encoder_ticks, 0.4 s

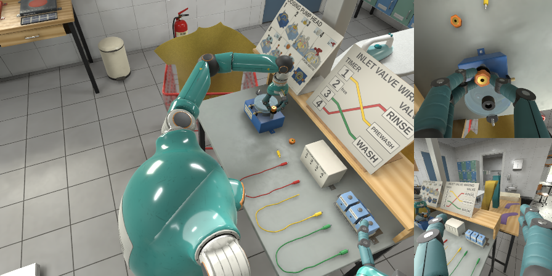R joints 11 63 65 132 99 -66 94, 376 -365 427, 88 47 -7, 48 -88 4, 126, tips 0 -75 146, 12 74 147, -12 74 147. L joints 90 77 -66 86 -84 93 -163, 527 365 138, 0 1 -100, -97 23 0, 18, tips 0 18 145, 12 -18 146, -12 -16 146. Torso joints 456. Base. Camera -79 -435 1050, 21 61 -76, 94 -34 -1
2172,2770,2786,3549,3172,1298,3116,126,0,-75,146,12,74,147,-12,74,147,3072,2924,1297,3027,1094,3104,190,18,0,18,145,12,-18,146,-12,-16,146,456,0,0,2048

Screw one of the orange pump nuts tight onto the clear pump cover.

2172,2770,2786,3549,3172,1298,3116,126,0,-75,146,12,74,147,-12,74,147,3073,2923,1296,3028,1094,3105,364,30,0,25,145,12,-25,146,-12,-24,146,456,0,0,2048
